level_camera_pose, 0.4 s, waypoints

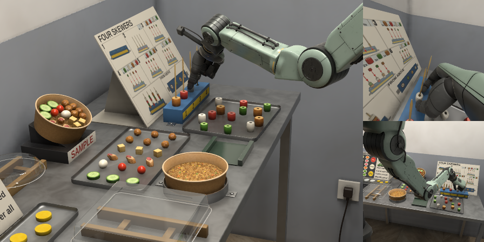R 23 595 1783, -40 91 14, 34 0 94, 14, tips 19 32 148, 21 77 149, 8 54 76, -14 51 68. Base. Camera 672, -1 38 93, 100 2 0
R506649696460591514534500594014t500500500i500500500m500500500r500500500 B500500500

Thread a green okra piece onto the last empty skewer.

R522647690458591507517500598015t500500501i500502501m500500509r500497511
